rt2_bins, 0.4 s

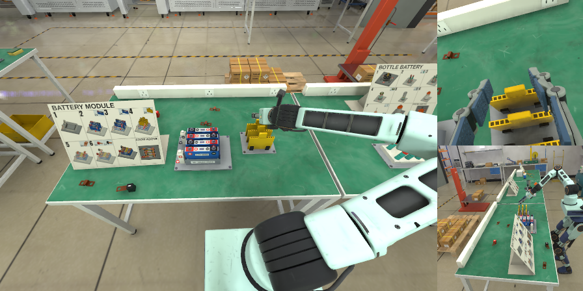R 583 -94 963, 76 1 -65, 1 -100 1, 60. Base. Camera -4 132 1487, 62 -3 -78, -4 -100 0

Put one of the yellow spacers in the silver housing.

0 128 125 124 128 128 123 145 128 128 128
